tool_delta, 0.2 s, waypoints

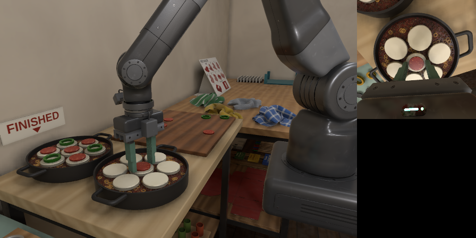R -91 266 527, 0 100 0, 68 0 73, 46. Base. Camera 320, 0 29 96, 100 1 0

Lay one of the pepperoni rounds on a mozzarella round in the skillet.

R500501493500500500500 B500500500
